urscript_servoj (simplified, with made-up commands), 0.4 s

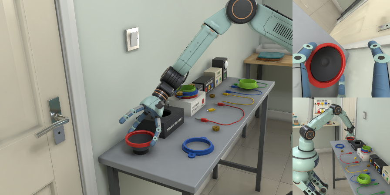R joints -45 46 89 86 30 -65, 353 597 86, -4 77 -64, 85 37 38, 133, tips 0 -76 146, 71 41 147, -57 34 147. Torso joints 250. Base. Camera -485 1140 566, 77 -55 -33, -60 -80 -5
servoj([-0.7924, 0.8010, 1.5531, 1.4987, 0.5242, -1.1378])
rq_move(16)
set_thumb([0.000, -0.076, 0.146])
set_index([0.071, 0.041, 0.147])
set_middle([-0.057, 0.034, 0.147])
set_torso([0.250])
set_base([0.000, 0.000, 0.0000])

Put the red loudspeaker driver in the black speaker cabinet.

servoj([-0.7944, 0.7739, 1.5613, 1.4680, 0.5241, -1.1006])
rq_move(44)
set_thumb([0.000, -0.066, 0.148])
set_middle([-0.049, 0.028, 0.148])
